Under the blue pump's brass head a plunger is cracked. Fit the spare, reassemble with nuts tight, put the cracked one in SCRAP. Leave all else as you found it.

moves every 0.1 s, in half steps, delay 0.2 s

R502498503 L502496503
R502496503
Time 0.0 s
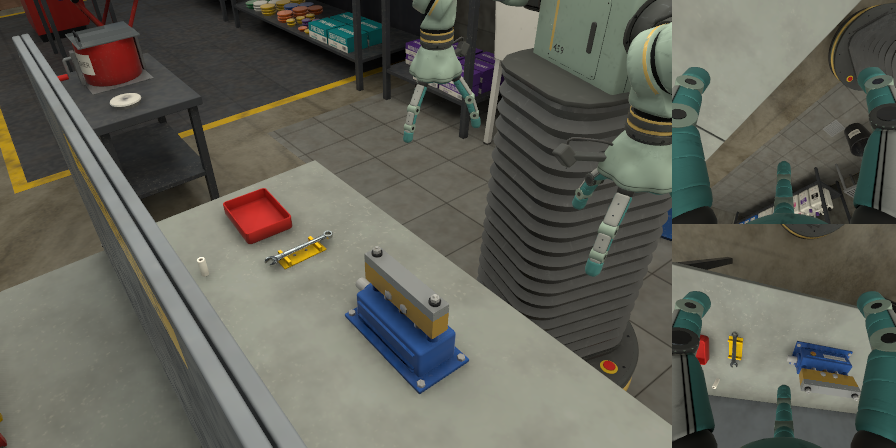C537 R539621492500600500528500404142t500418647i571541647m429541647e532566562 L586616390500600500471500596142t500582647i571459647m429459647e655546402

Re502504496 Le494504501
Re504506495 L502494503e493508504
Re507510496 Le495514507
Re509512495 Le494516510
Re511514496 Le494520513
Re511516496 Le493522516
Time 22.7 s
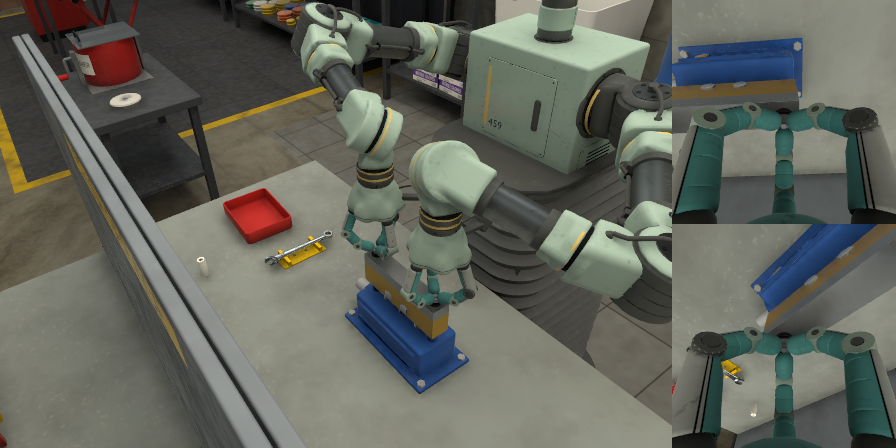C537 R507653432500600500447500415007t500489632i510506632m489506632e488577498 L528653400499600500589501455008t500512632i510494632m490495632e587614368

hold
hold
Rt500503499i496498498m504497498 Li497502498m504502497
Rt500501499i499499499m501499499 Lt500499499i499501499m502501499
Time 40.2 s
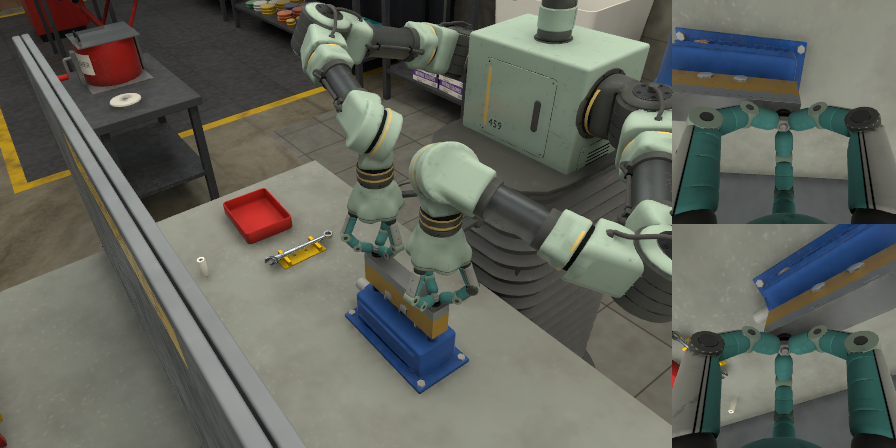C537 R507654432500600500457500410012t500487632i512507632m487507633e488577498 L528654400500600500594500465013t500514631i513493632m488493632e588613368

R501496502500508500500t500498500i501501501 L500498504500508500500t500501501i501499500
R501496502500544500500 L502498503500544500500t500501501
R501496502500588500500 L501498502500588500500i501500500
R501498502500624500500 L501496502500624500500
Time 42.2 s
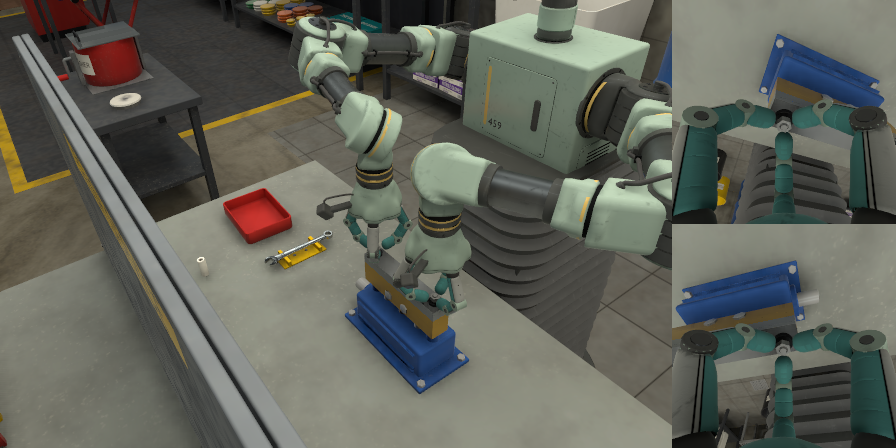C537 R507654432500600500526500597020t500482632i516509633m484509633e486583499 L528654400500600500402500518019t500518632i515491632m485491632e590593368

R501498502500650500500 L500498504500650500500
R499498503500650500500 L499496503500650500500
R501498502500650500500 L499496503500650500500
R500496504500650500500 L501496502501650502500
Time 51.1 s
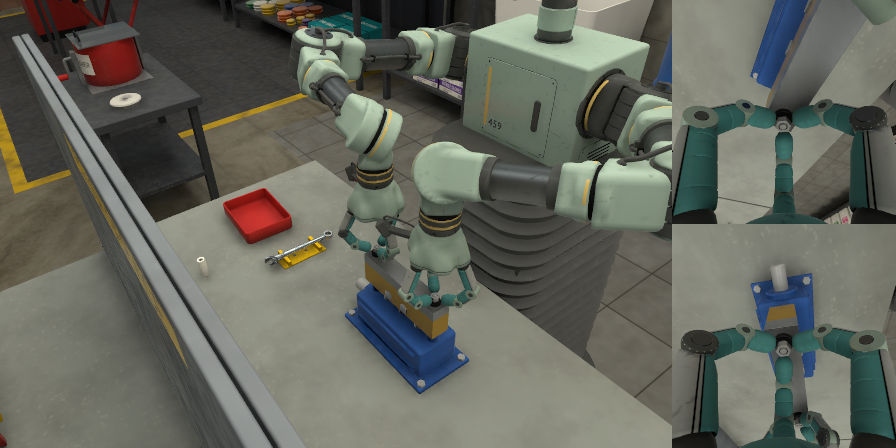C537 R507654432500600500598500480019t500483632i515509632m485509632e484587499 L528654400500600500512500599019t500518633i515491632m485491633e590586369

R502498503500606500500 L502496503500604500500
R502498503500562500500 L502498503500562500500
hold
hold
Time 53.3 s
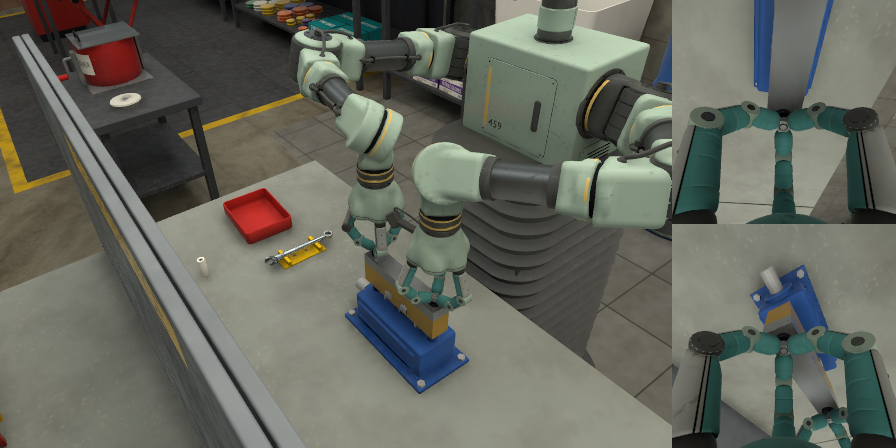C537 R507654432500600500595500468009t500487632i510506632m489506633e484588499 L528654400500600500523500597009t500512632i512494632m489493633e590585370

R501496502500348500500i496497497m505497497 L501496502500348500500
R502498503500346500500 L500496504500348500500
R501498502500348500500 L502496503500348500500m505503497
R502498503500348500500 L502496503500348500500
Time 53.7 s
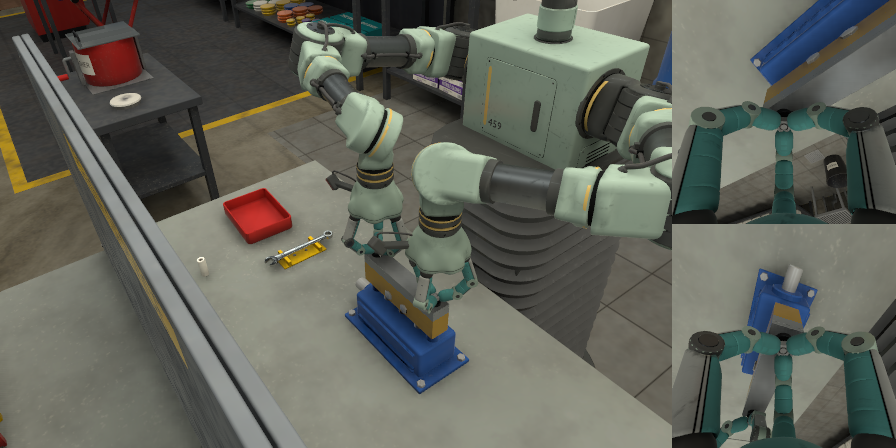C537 R507654432500600500588500547008t500487632i510506632m489506632e485585499 L528654400500600500445500584009t500513632i511494632m489494632e591588369

R502498503500348500500 L501498502499348498500
R502498503500348500500 L501498502499348498500e495532496
R502498503500348500500 L501498502500346500500
R502498503500348500500 L502496503500346500500
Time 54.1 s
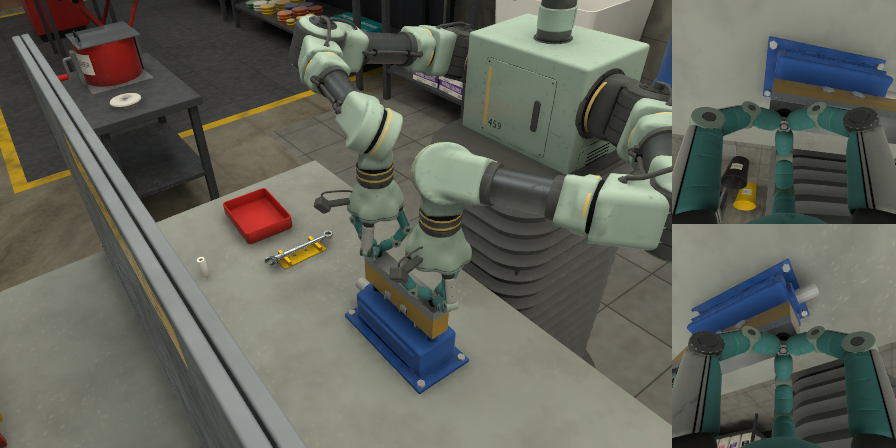C537 R507654432500600500526500597008t500487632i510506632m489506632e486582499 L528654400500600500402500518009t500513632i511494632m489494633e591592368

R502498503500348500500 L502496503500348500500
R502498503500346500500 L502498503500348500500
R502498503500346500500 L502498503500348500500
R502498503500348500500 L502498503500348500500
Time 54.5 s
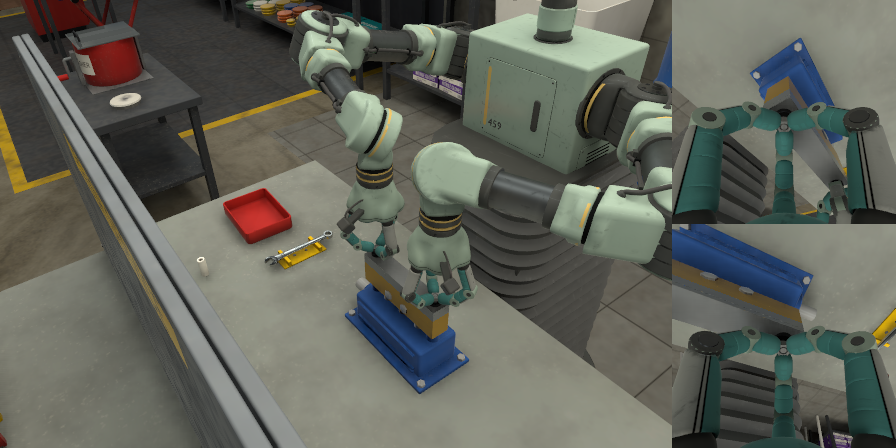C537 R507654432500600500448500585008t500487632i510506632m489506632e487580498 L528654400500600500420500440009t500513632i511494632m489494633e590597367

R502498503500348500500 L502496503500348500500
R502498503500348500500 L502496503500348500500
R502498503500348500500 L502498503500348500500
R502498503500348500500 L502498503500348500500
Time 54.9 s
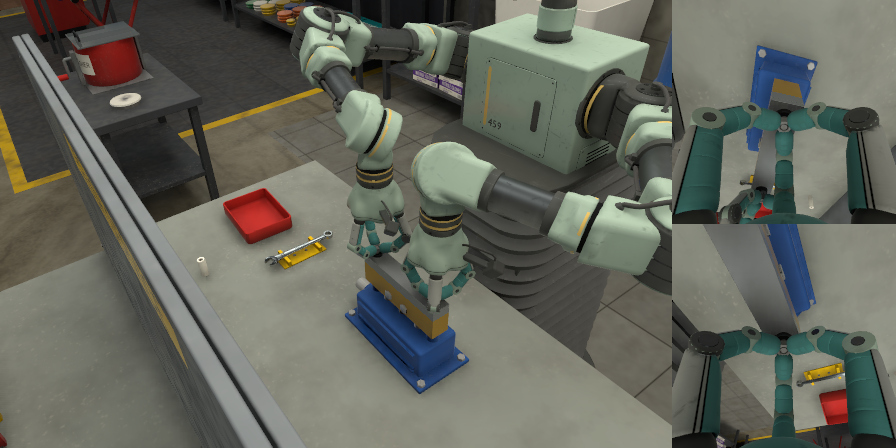C537 R507654432500600500402500520009t500487632i511506632m489506632e487578498 L528654400499600500489500401009t500513632i511494632m489494633e590601367

R500498504500348500500 L502498503500348500500
R500498504500348500500 L501498502502348499500
R500498504500356500500 L501496502502356499500
R500494504500392500500 L501494502500392500500
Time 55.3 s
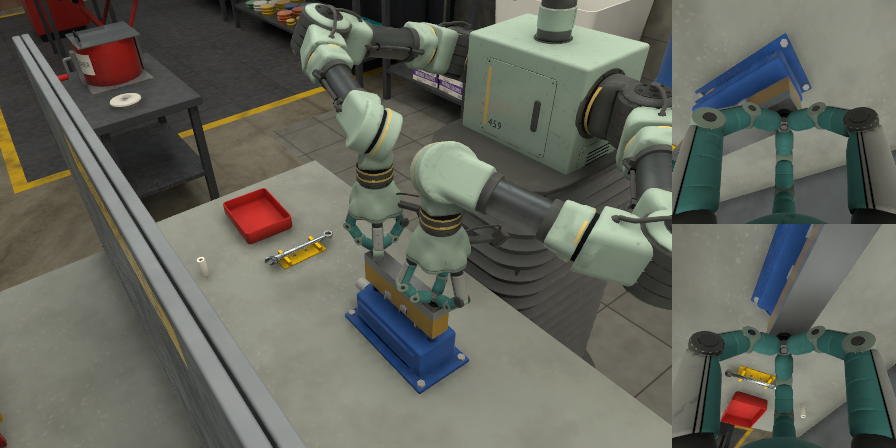C537 R507654432500600500418500442008t500487632i511506632m489506632e488577498 L528654400499600500565500424009t500512632i511494632m489494633e589607367

R500490504 L502490503
R502484503 L502484503
R502480503 L500480504t500499499i498502498m504502497
R502476503 L500476504500498500500
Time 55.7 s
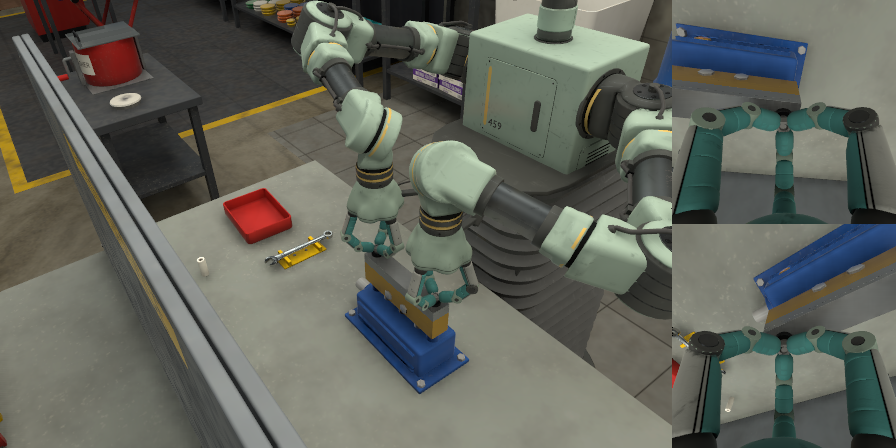C537 R507653432500600500461500408008t500488632i511506632m489506632e488576498 L528653400500600500595500469009t500512632i511494632m489494633e588611368

R505474509500504500500t500502499i496498498m503498498 L506472506500504500500
R523466528500528500500 L531466514500528500500t500498499
R546462552498558501500 L562464527500558500500
R568470571498586501500t500501499i497498498m502498498 L591474538500588500500e552482482
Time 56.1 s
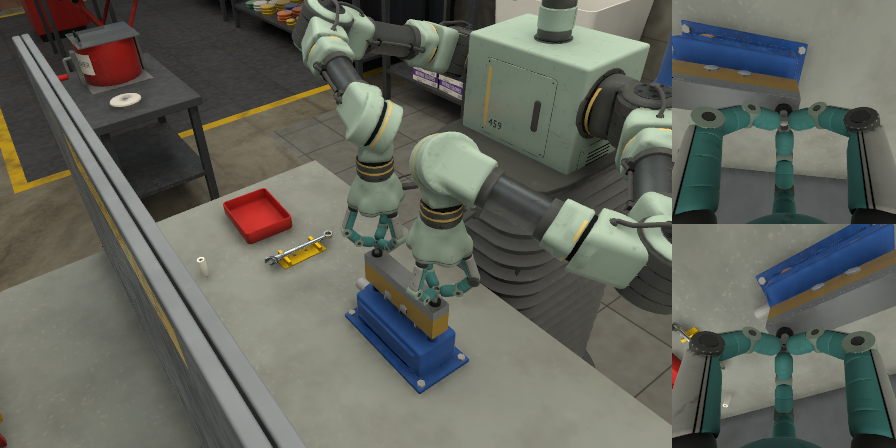C537 R507650433500600500462500408008t500488631i510505632m490506632e489574499 L528650401500600500595500470009t500513632i512494632m489494632e588609368

R580488583500606500500 L608492544500606500500e559492482
R580522583500616500500t500502499m503498498 L608524544500616500500
R572560578500620500500i496498498e471552510 L599558540499618498500t500497499i496502498
R559594567500622500500i496498497m504498497e466584497 L584590535499622498500t500497498i495502497m505502497
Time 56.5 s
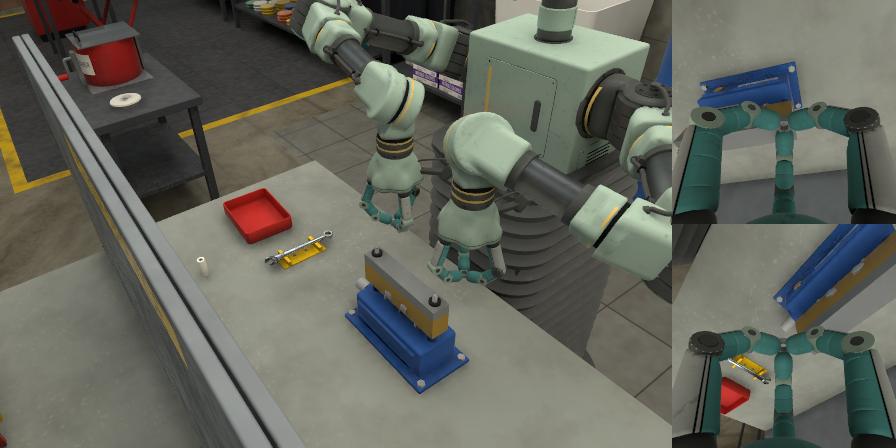C537 R517646443500600500426500433008t500488632i510505632m490505632e488570504 L542647406499600500573500432009t500513632i512494632m489494632e595606365

R547618554499626498500t500503498 L565614530501624497500
R536634539499632498500 L548632523501630497500t500497498
R529646530499636498500 L536644519502632499500
R522648522499628498500 L527644515500628500500
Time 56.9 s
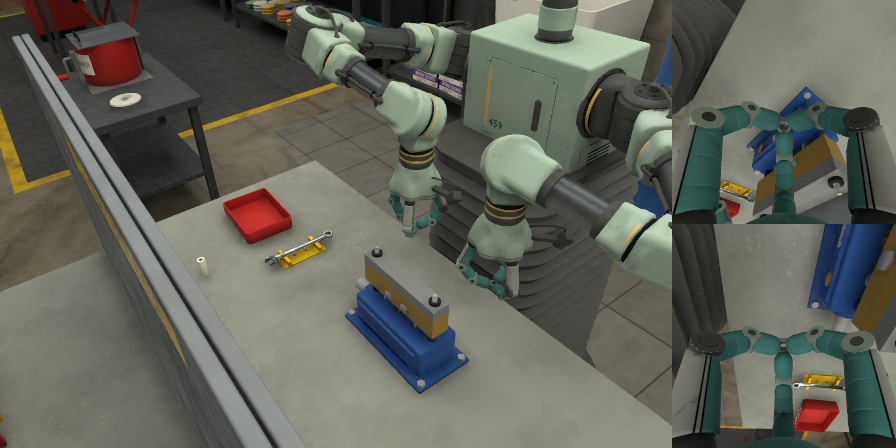C537 R526661453499600500400499492008t500488632i510505632m490505632e484579504 L554661410500600500516500401009t500513632i511494632m489494632e604610363

R516638516500608500500 L520634511500608500500
R510618513500580500500 L514616508500580500500
R505592509498548501500 L507592505500546500500
R504566507t500502499i497498498m503498498 L505566504t500498499i496502498m504502498
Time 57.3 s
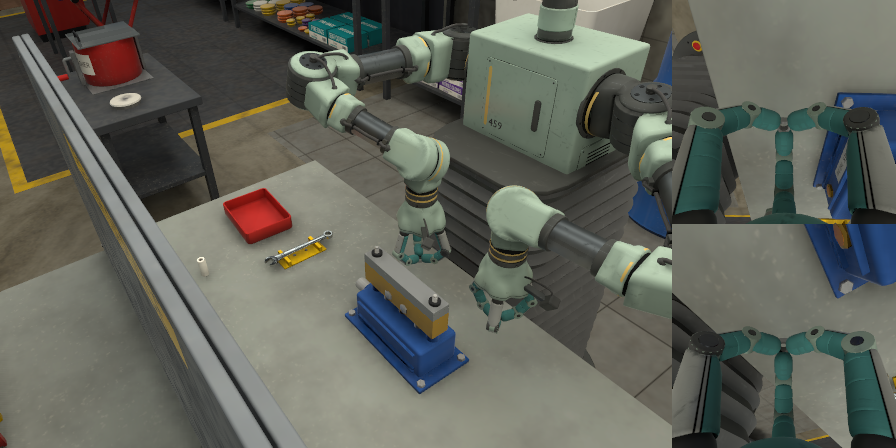C537 R530683455500600500416500554008t500488632i510505632m490505632e481600501 L558683412500600500452500412009t500513632i511494632m489494632e608620363

R502538503i497499498m502499499 L502538503i497502498m503502498
hold
L501504502499500503500
R499502503500500500500i497498498
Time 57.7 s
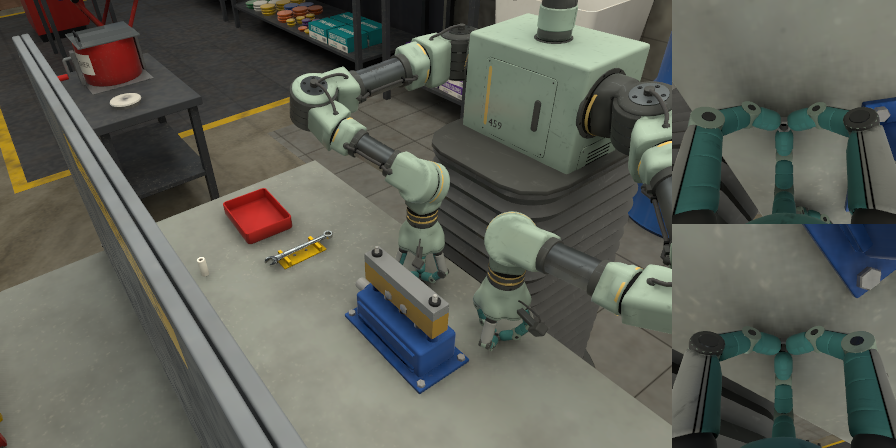C537 R530694456500600500425500566008t500488632i510505632m489506632e481611500 L559694412501600500440500420009t500513632i511494632m489494633e608626364

Rm503498498
Rt500503499i496497498 L501498502500500500500
Rt500502499i497498498m502499498 Lt500499500i498501499m502501499
Rt500501500i499500500m501500500 L499496503t500499500i499500500m501500500
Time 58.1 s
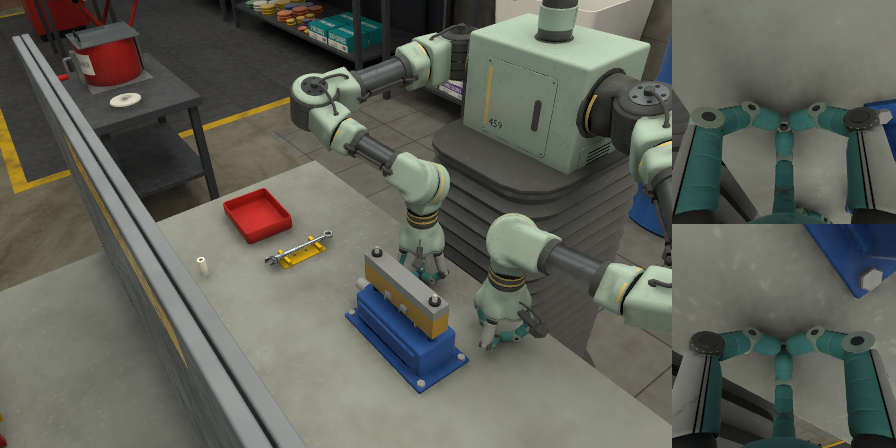C537 R530694456500600500425500567008t500488631i510505632m489506632e481611500 L559694412500600500440500420009t500513632i511494632m489494633e609626364

Rt500499500i501501500m499501500 Lt500501500i501499500m499499500
Rt500497500i503501500m498501500 Lt500503500i502499500m498499500
Rt500495500i504502500m496502500 Lt500504499i503498499m497498499
Rt500492501i507504501m494504501 Lt500507500i506497500m494496500
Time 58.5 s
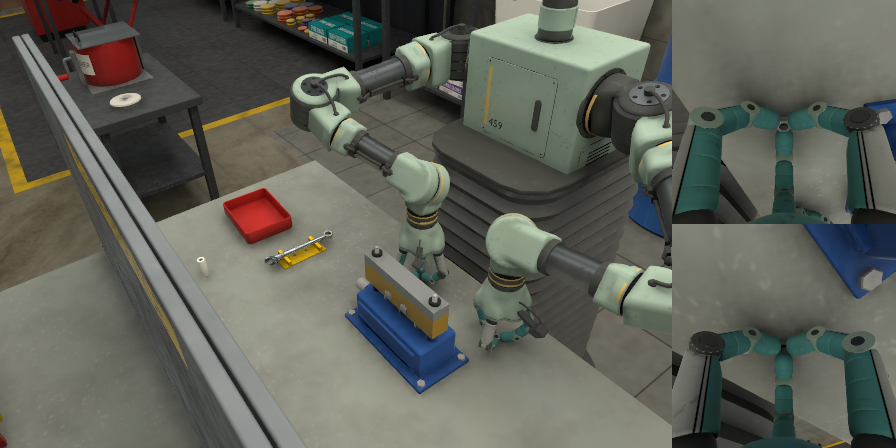C537 R530694456500600500425500567008t500488631i510506631m489506631e481611500 L559694412500600500440500420011t500513632i512493632m488493633e609626364

R501496502t500492501i507504501m493504501 Lt500514500i512493500m487492500
Ri506504501 Lt500517505i518489509m481489507
Lt500517508i515491508
Lt500511506
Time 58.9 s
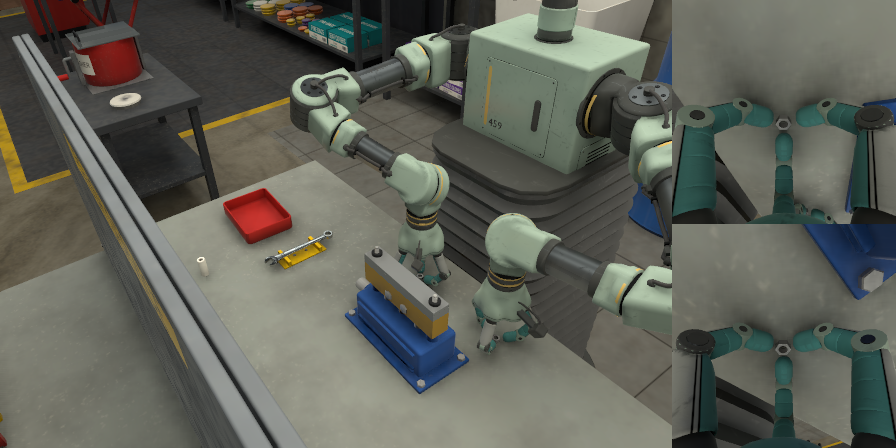C537 R530695456500600500425500567024t500479632i517509632m483510632e481612500 L559694412500600500440500420031t500524632i520489632m480488633e609626364

Rm499501500 Li509494504m492495504
Lt500506502i509494503m493496503
Lt500507502i509494503m493496503
Lt500503499i509495503m493496503
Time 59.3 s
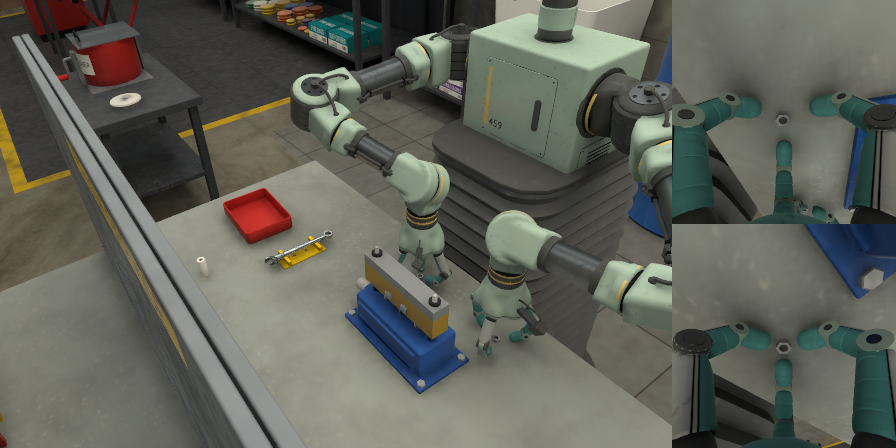C537 R530694456500600500425500566029t500477632i520511633m481511633e481611500 L559693413499600500440500420052t500535638i529484638m470483638e609626364

Lt500501497i508495503m493496503
Lm493496503
Lt500499501i507496504m493496503
Lt500500503m493496503
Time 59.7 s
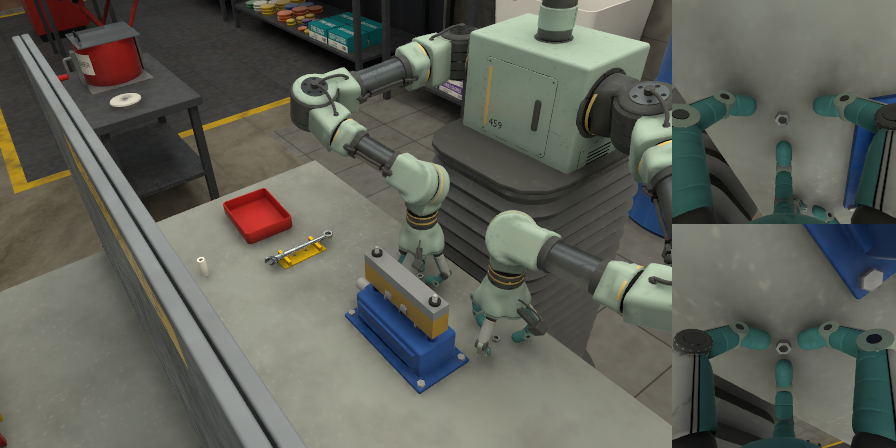C537 R530694456500600500425500566029t500477632i520511633m480511633e481611500 L559693412500600500440500420058t500538636i532481638m468481639e609625364

R499484503500504500500 L504500502i507496504m493496503
R498448504500516500500 L504476502t500500502
R493414504500538500500 L501450502498502501500m494497502
R489394504500570500500 L497422502498506501500m498499500
R483394507500598500500 L491404505498510501500i497502498m504502498
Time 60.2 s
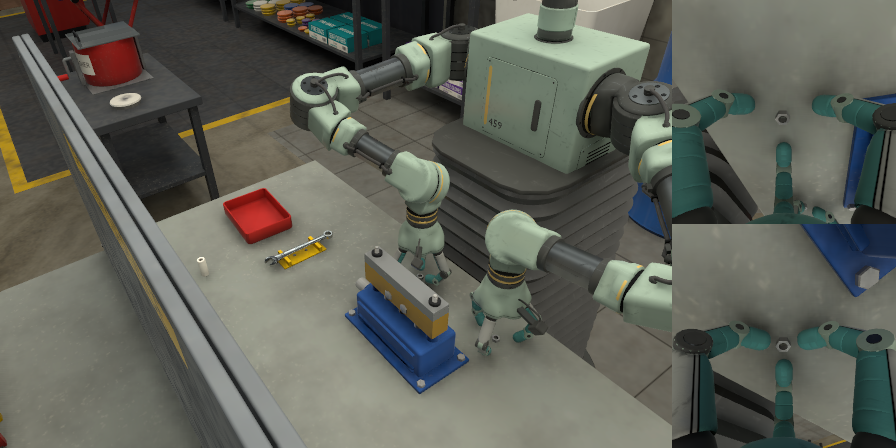C537 R530692456500600500427500568029t500477632i520511633m480511633e481610501 L559692412500600500440500420064t500538639i535479641m464479641e609625364

R478398510500616500500 L487396505500512500500i495503497m505503498
R470404512500624500500 L483394507500514500500i495503498
R463412512500626500500 L478392506500516500500i497502499
R455420514500628500500 L472394507500516500500m501501500
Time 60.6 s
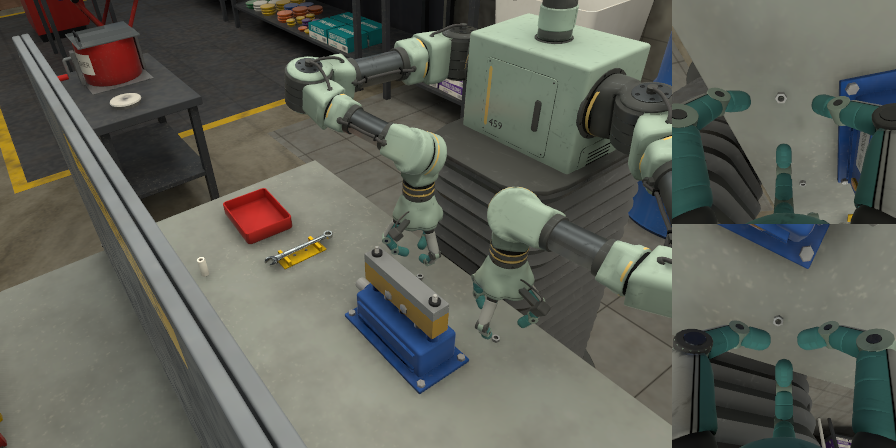C537 R527676457500600500463500593029t500477632i520511633m480511633e479603505 L558680412499600500437500422064t500538640i536479641m465479640e607618363

R443430517500628500500 L461400508499516498500
R433438520500628500500 L450406510499516498500
R422448521500628500500 L437414511499516498500
R416454523500628500500 L426422512500516500500
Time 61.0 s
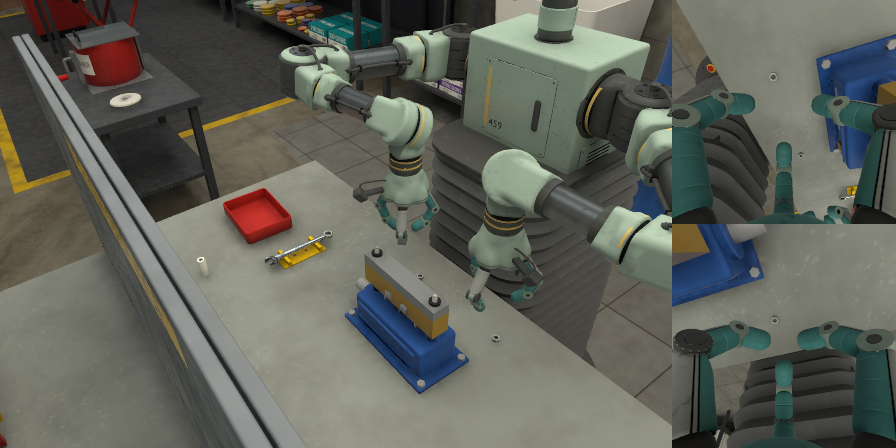C537 R521664458500600500530500595029t500477632i520511633m480511633e476599512 L554664413499600500431500428061t500538640i534480640m466481640e603608363

R413458525500628500500 L417432513500516500500
R411460526500628500500 L409446515499518503500
R411460526500628500500 L405462515499518503500
R410460524500628500500e490506552 L401476515498516504500
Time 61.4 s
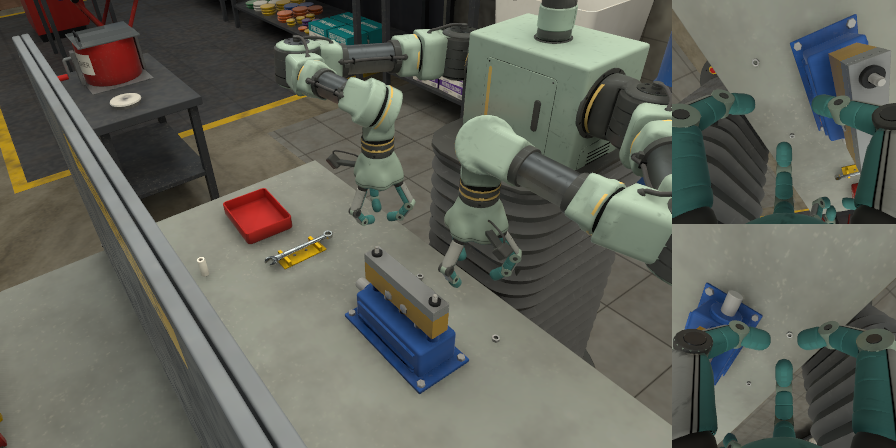C537 R508656461500600500584500554029t500477632i520511633m480511633e473598522 L543651414500600500425500434060t500538640i534481640m467481640e593599366

R410458524500628500500 L398488515496516505500
R422464521500614500500 L407494514495514507500
R447474516501578502500 L437498511
hold
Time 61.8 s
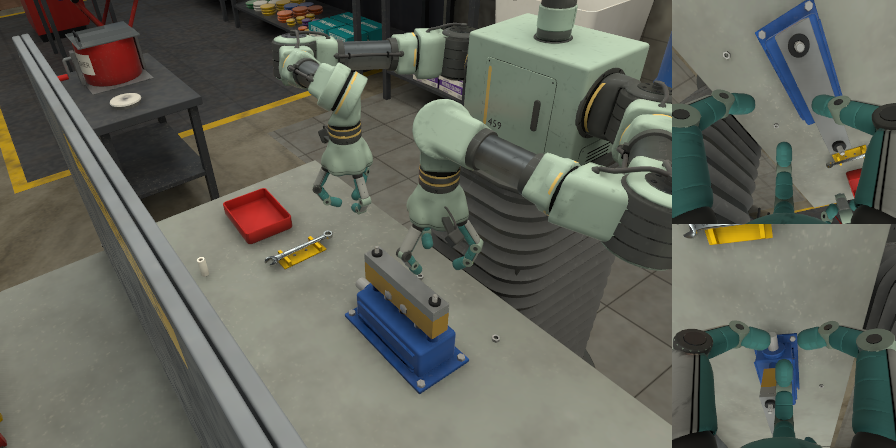C537 R494650465500600499599500488029t500477632i520511633m480511633e471598531 L527646417499600499419499441060t500538640i534481640m467481640e581594372

hold
R500496500500504500500 L500498500
L503498501500500500500
hold
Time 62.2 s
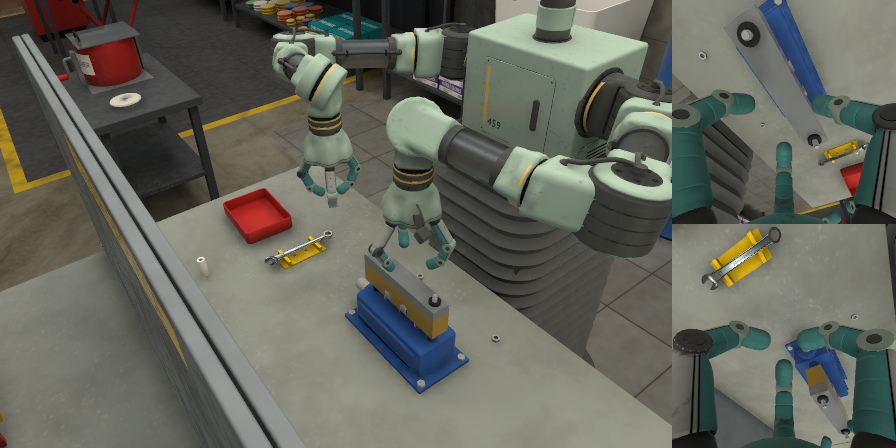C537 R487647467500600500590500456029t500477632i520511633m480511633e471598535 L519646418497600498417496445060t500538640i534481640m467481640e576593375

L501508502
L501532502
L502558499
L502576499
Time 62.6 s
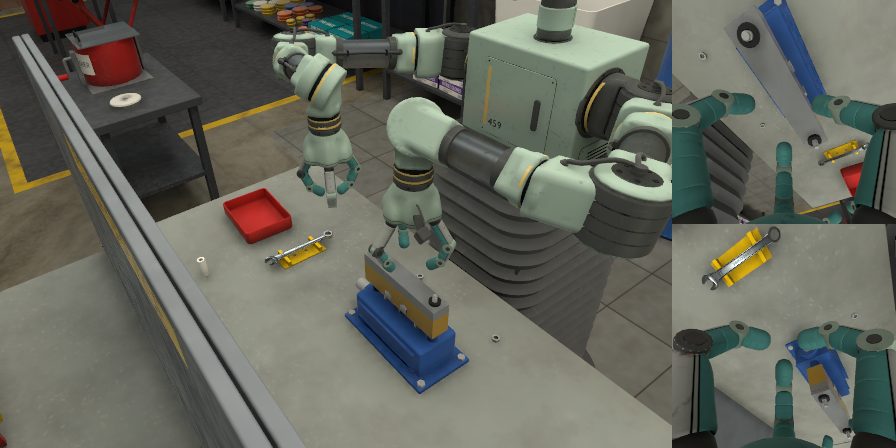C537 R487647467500600500589500455029t500477632i520511633m480511633e471598535 L519647418497600498417496445060t500538640i534481640m467481640e575594375

L502584499
L503588501
L503582501
L503572501
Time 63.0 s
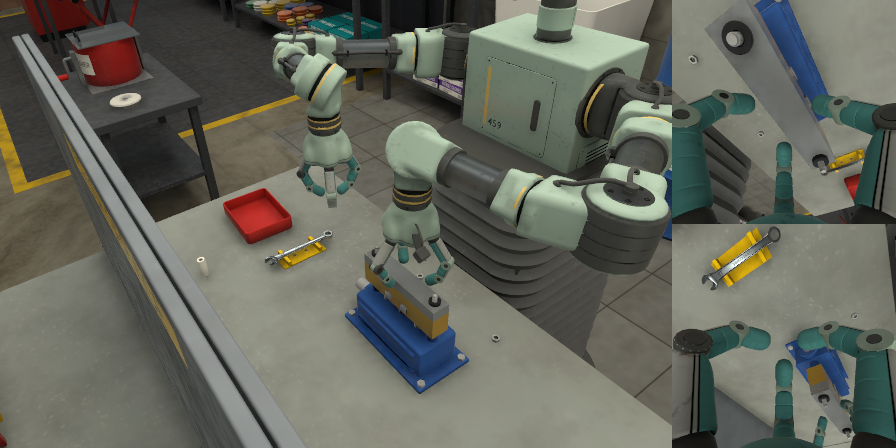C537 R487647467500600500590500455029t500477632i520511633m480511633e471598535 L519657417497600498417496445060t500538640i534481640m467481640e575600374

L503558501
L503548501
L503538501
hold
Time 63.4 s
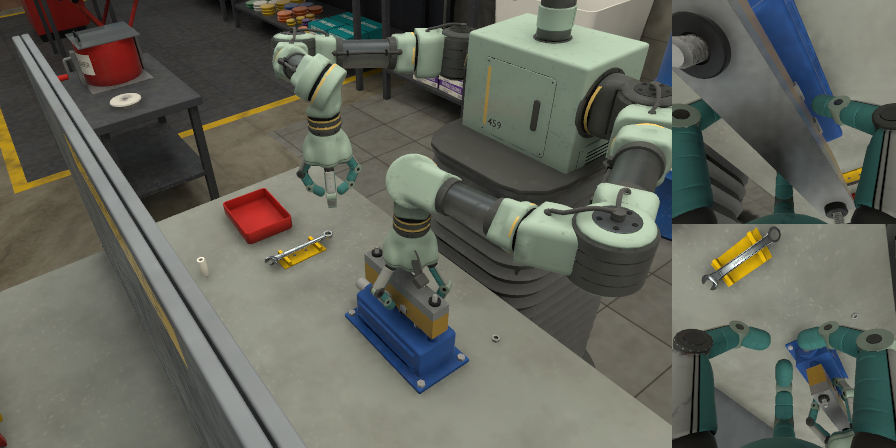C537 R487647467500600500590500455029t500477632i520511633m480511633e471598535 L519669417497600498417496445060t500538640i534481640m467481640e575608374

hold
L501502502
hold
hold
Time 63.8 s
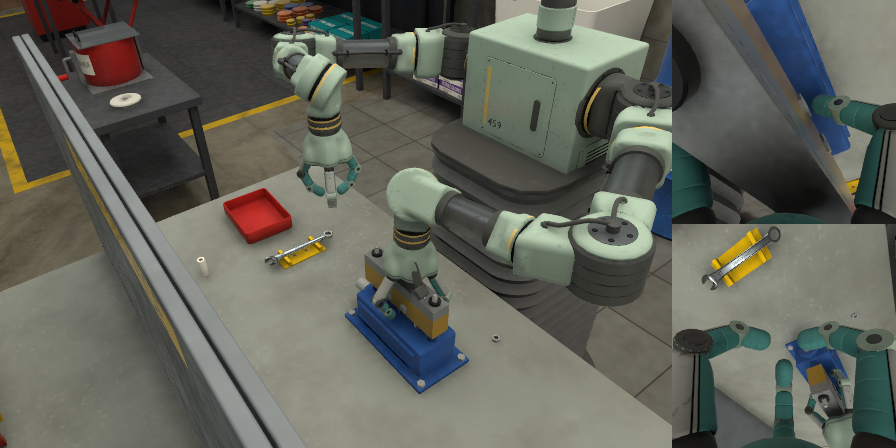C537 R487647467500600500590500455029t500477632i520511633m480511633e471598535 L519674417497600498417496445060t500538640i533481640m467481640e575612374

L500502500t500497497i494504493m506503493
L500504500t500489493i489506493m511506493
L499506498i490506494
Lt500492496i491505498m509505498
L499502498
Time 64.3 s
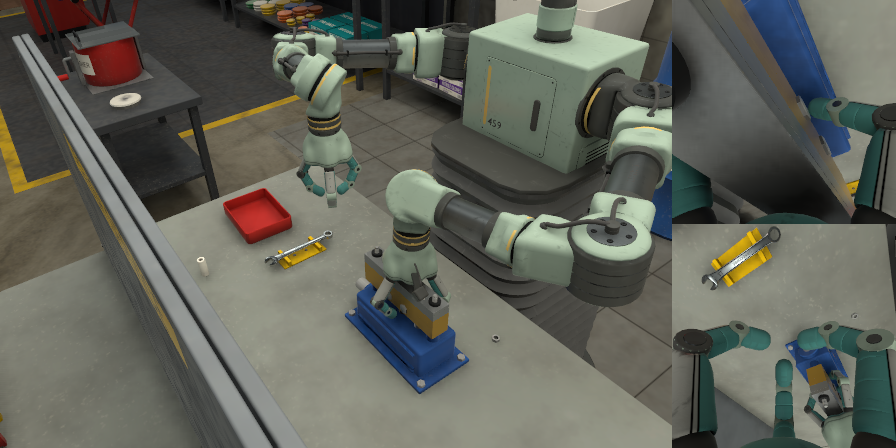C537 R487647467500600500590500455029t500477632i520511633m480511633e471598535 L519675417497600498417496445045t500531635i526485634m474485634e575612374

Lt500498500i496502500
L500500500t500498500
Lt500497500
Lt500496499
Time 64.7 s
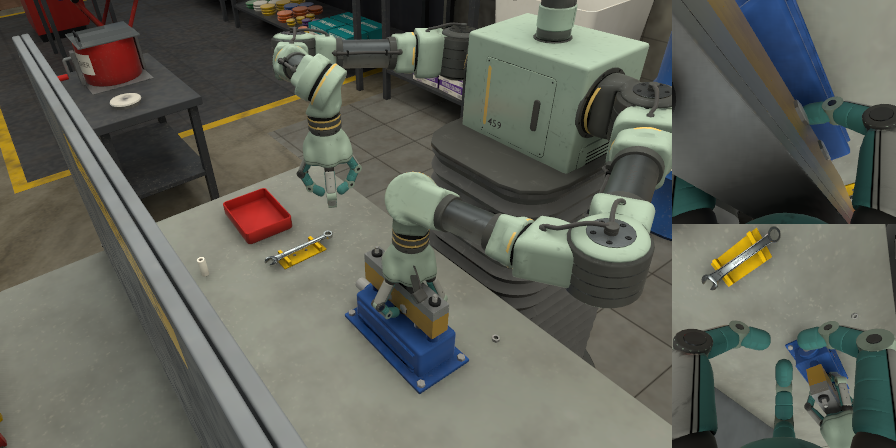C537 R487647467500600500590500455029t500477632i520511633m480511633e471598535 L518676417497600498417496445031t500526633i520489633m480489633e575612374

Lt500497500
hold
hold
hold
hold
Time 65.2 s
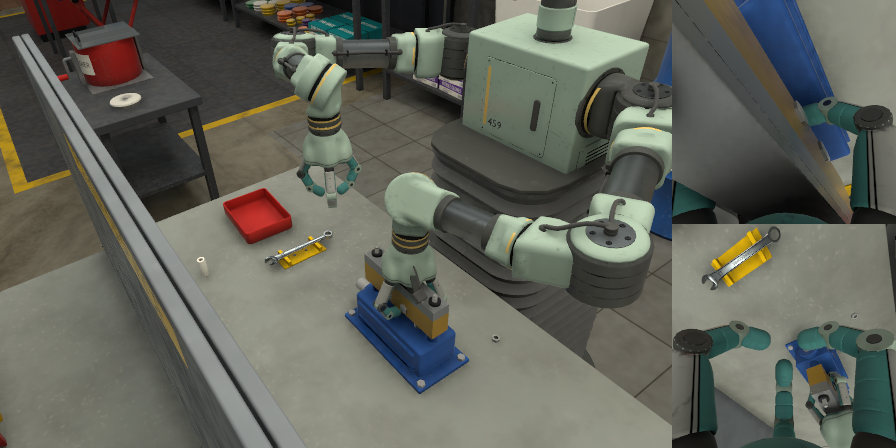C537 R487647467500600500590500455029t500477632i520511633m480511633e471598535 L518676417497600498417496445028t500522633i519489633m481489633e575612374

hold
L502496499
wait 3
L503496501
L503492501
L501490502
L501490502
L501490502
L501488502i499501499m501501499
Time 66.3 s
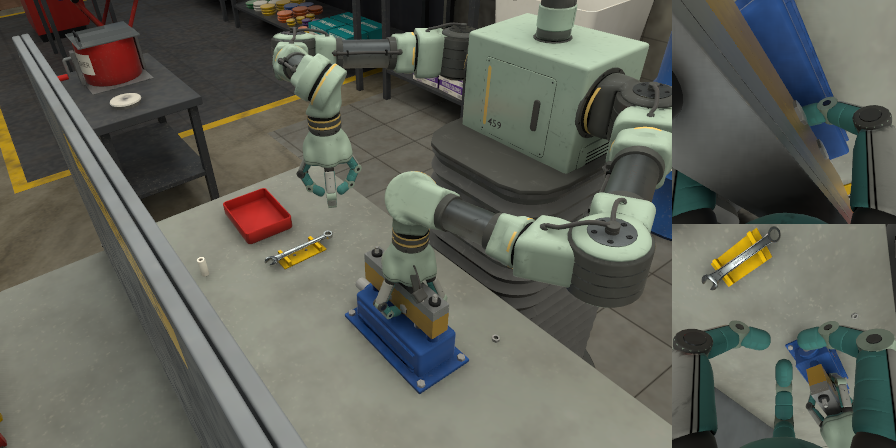C537 R487647467500600500590500455029t500477632i520511633m480511633e471598535 L518675416497600498417496445028t500522633i519489633m481489633e575612374

L501486502
L501486502t500499499
L501484502
L501484502t500499498
L501482502m502502498
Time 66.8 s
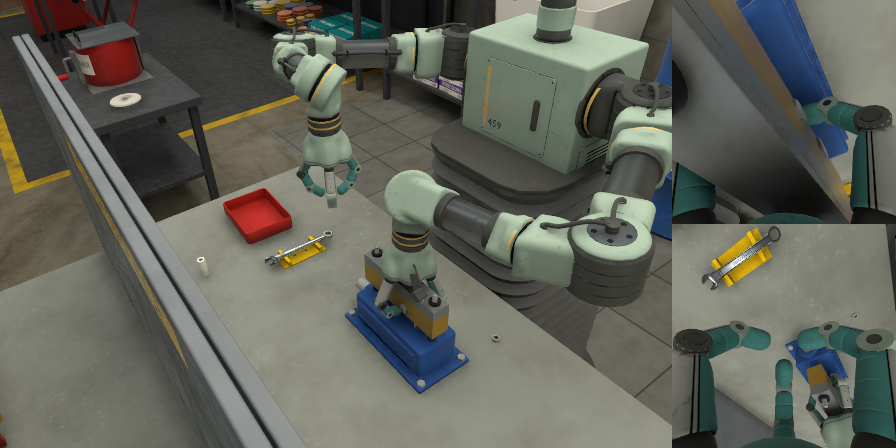C537 R487647467500600500590500455029t500477632i520511633m480511633e471598535 L518675417497600498417496445029t500522634i519488633m481488633e575612374

L501480502t500498498i498502498
L500480500m502503498
L501478502t500497497i498503498
L501476502t500496496i498503497m502504497
L501474502
L501472502t500495495i498504496m503504496
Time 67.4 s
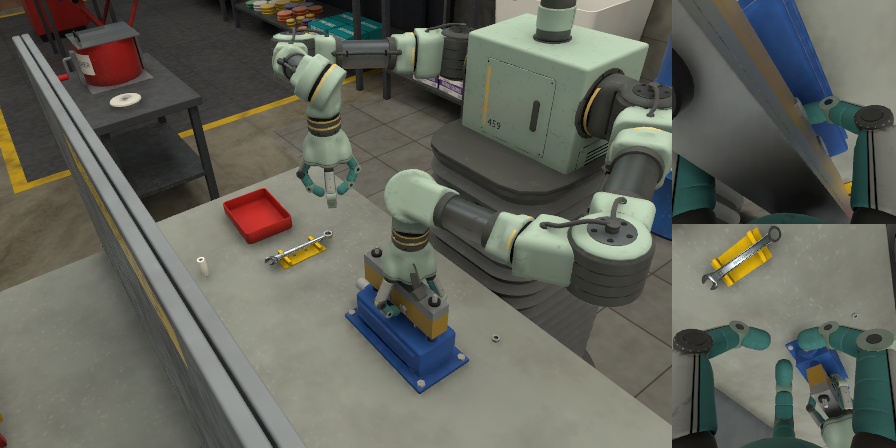C537 R487647467500600500590500455029t500477632i520511633m480511633e471598535 L518674416497600498417496445030t500524634i519488634m480488634e575611374

L501474502
L501476502t500494495m503505496
Lt500494494i497505496
Lm503505495
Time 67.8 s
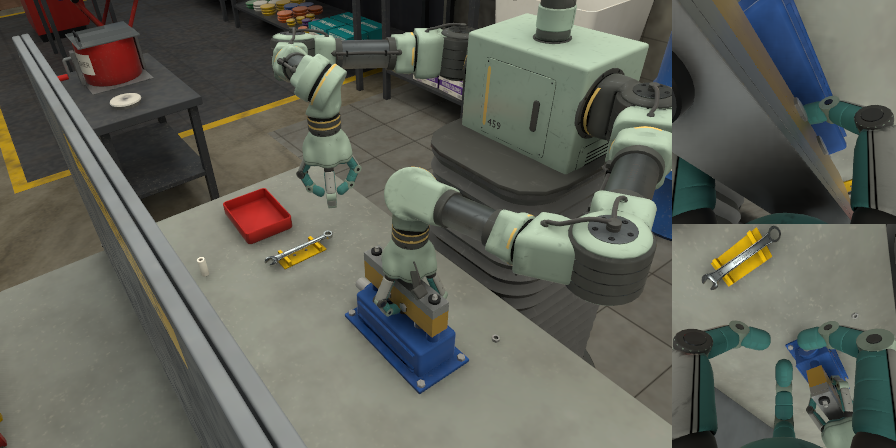C537 R487647467500600500590500455029t500477632i520511633m480511633e471598535 L519673416497600498417496445030t500523634i519488633m481488634e575610374

Lt500494494
Lt500494494m504505495
hold
Lt500494494i497505496m504506496
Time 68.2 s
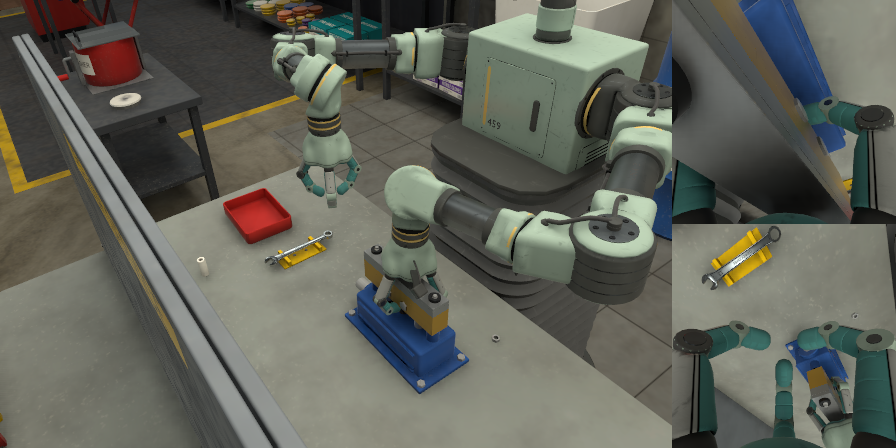C537 R487647467500600500590500455029t500477632i520511633m480511633e471598535 L519672416497600498417496445029t500523633i519488633m481488633e575610374

L501480502t500493494
L501468502
L501454502i497506497
L501442502
L501436502t500493494m504506496
